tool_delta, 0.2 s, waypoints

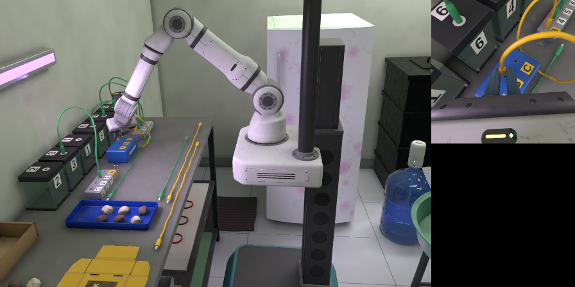R -442 612 1511, -38 71 59, 84 1 54, 11. Base. Camera 1518, -2 41 91, 100 5 0

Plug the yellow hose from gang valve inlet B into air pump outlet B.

R497501504501501499490 B500500500
